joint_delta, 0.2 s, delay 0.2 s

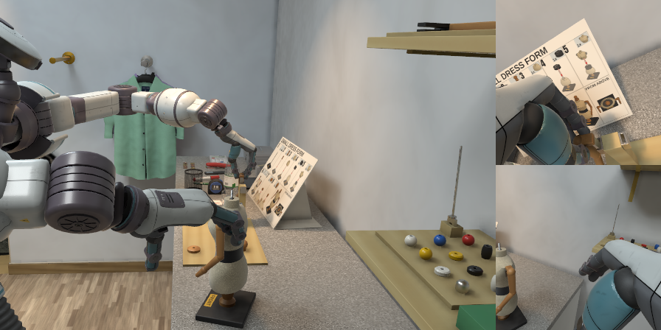R joints -16 98 40 98 140 -44 -22, 679 -447 323, 9 52 -85, 88 35 31, 119, tips 21 -14 152, 30 130 154, 6 130 155. L joints 120 77 -98 111 59 -72 65, 697 494 190, 0 0 -100, -89 -45 0, 10, tips 21 -38 153, 34 -67 155, 9 -68 154. Torso joints 492. Base. Camera 804 -1164 660, -5 97 -25, 100 7 5

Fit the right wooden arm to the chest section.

R477501513498502503495500t500500500i500500500m500500500 L554491532484563444431490t502491498i499507498m500503499 T504 B500500500
